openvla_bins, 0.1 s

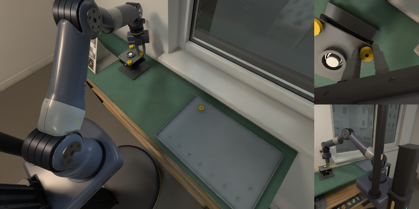R -91 -305 853, 7 51 86, 100 -7 -4, 24. Base. Camera 691, -7 -51 -86

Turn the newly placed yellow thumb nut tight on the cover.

128 128 128 132 151 166 42 128 128 128
